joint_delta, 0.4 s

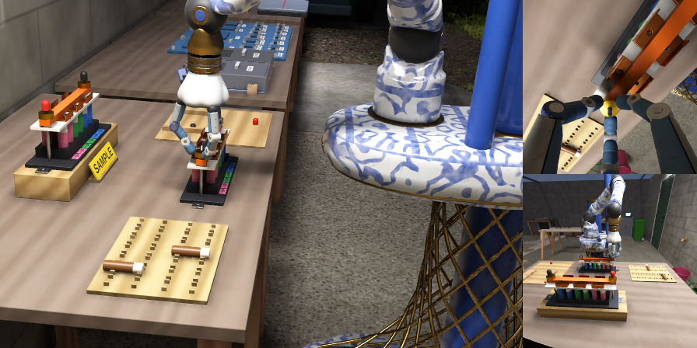R joints -72 47 -58 106 47 55 167, 457 220 106, 2 -1 -100, -100 -9 -2, 21, tips 0 -18 146, 14 9 147, -16 11 146. Torso joints 591. Base. Camera 265 1389 557, 6 -92 -39, -99 -9 5

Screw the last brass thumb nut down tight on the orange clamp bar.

R507488513499484493438506t500497500i503502500m497501500 B500500500
